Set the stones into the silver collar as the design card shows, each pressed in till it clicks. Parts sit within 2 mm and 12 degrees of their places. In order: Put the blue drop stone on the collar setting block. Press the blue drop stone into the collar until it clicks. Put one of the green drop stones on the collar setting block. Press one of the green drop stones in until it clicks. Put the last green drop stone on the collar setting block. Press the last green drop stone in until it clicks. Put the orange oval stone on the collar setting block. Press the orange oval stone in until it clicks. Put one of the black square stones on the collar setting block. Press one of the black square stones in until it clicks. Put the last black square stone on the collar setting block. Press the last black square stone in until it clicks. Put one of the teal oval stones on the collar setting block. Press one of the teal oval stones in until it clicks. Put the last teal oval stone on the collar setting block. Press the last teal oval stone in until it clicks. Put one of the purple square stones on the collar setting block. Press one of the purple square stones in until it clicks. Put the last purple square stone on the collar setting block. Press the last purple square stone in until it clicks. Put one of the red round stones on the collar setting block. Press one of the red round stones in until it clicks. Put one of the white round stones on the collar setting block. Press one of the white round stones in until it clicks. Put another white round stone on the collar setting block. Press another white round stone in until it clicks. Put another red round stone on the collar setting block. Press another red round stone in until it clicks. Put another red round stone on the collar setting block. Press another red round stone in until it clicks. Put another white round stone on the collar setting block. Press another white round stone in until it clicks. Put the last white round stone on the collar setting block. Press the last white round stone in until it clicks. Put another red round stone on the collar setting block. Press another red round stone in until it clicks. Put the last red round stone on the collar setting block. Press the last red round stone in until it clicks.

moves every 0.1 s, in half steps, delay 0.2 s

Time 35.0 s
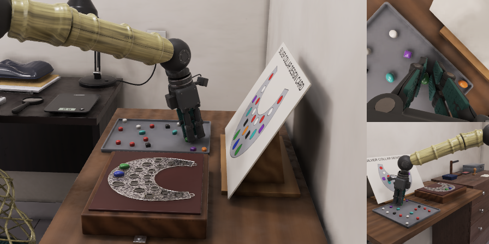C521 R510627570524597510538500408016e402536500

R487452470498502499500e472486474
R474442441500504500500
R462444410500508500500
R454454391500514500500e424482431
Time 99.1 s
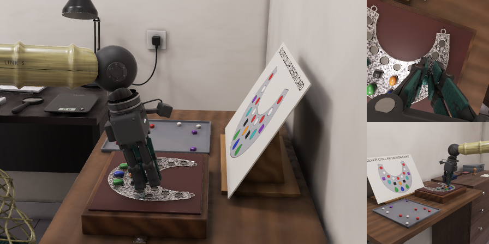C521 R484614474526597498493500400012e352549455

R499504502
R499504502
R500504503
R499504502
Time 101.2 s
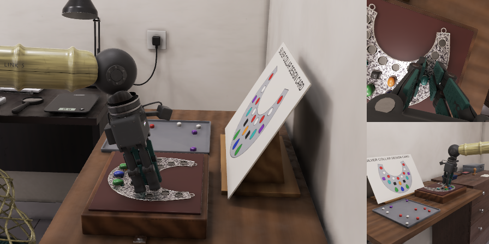C521 R484615474526597498493500400018e352549455

R506486502
R506490502
hold
hold
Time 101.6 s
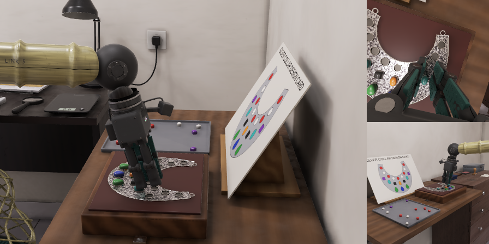C521 R485612474526597498493500400019e352548456

R500500500500500500481
hold
hold
hold
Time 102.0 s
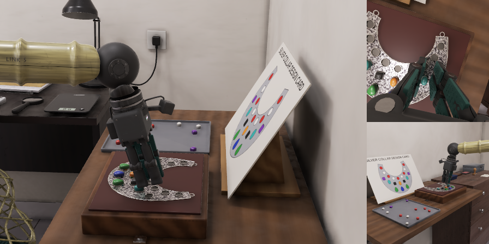C521 R485612474526597498493500400014e352548456

hold
R500504503
R499510502
R499512502
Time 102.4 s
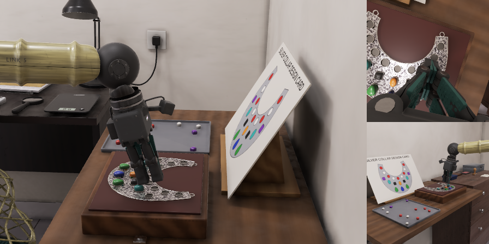C521 R485613474526597498493500400000e353548456

R500510500
R500514500
R500516500
hold
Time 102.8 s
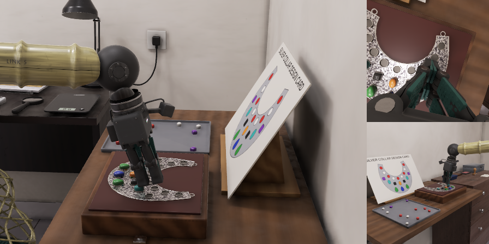C521 R485614474526597498493500400000e353549456

R500516500
hold
hold
R500502500
R501486506500498500500
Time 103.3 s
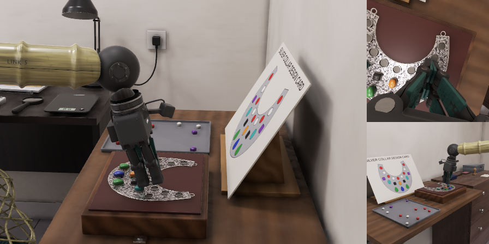C521 R485614474526597498493500400000e353549456

R508464526500492500500e510490507
R518446553500484500525e524484515
R530454587500470500500e538480523
R539472611500454500500e552482531
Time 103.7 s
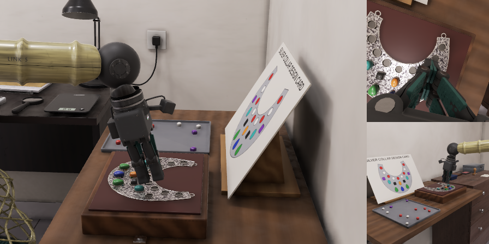C521 R486609477526597499497500400000e355546458

R543488624500442500500e562494534
R540496627500434500500e567504534
R538502627501432498500e570508537
R538508627503430500500e572512541
